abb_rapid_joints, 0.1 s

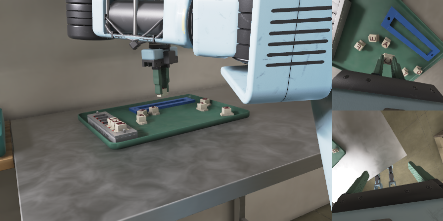R joints 153 38 -93 110 -58 98 -106, 406 -148 268, 0 0 -100, 0 -100 0, 110. L joints 129 57 -99 90 95 -89 -100, 547 374 83, 1 1 -100, 74 -68 0, 21. Torso joints 389. Base. Camera -366 417 263, 96 -5 -26, -7 -100 -5
T_ROB_R: MoveAbsJ [152.9,37.7,-92.8,110.4,-57.7,97.6,-105.8], vmax, fine, tool0;
T_ROB_R: g_MoveTo 110.0;
T_ROB_L: MoveAbsJ [128.5,56.8,-99.5,90.1,95.2,-89.1,-99.7], vmax, fine, tool0;
T_ROB_L: g_MoveTo 20.6;
Set_torso [389.3];
Set_base [0.0,0.0,0.0];

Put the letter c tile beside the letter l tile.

T_ROB_L: MoveAbsJ [128.6,64.5,-98.8,95.6,94.1,-90.0,-107.2], vmax, fine, tool0;
T_ROB_L: g_MoveTo 0.0;
Set_base [0.0,-0.1,0.0];
